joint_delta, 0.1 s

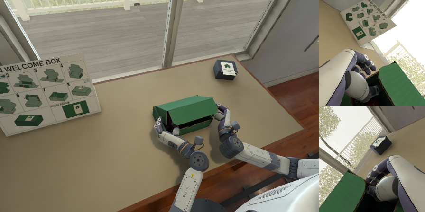R joints 11 20 -52 118 -57 -81 155, 527 -103 124, 94 31 -17, 31 -95 0, 0, tips 15 39 124, 23 53 125, 5 53 126, -10 43 56, -22 42 51. L joints 1 17 -41 121 -60 -72 150, 520 128 123, 94 -30 -17, -30 -95 0, 33, tips 15 -24 124, 22 -73 126, 4 -71 126, -12 -66 121, -26 -71 110. Torso joints 660. Base. Camera 178 357 775, 52 -28 -80, -37 -93 9

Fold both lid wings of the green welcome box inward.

R501500500499505502497500t500513495i500494498m500490495r500500500l500500500 L474535499547507488494521t501510500i499492499m500489499r500487500l500488499
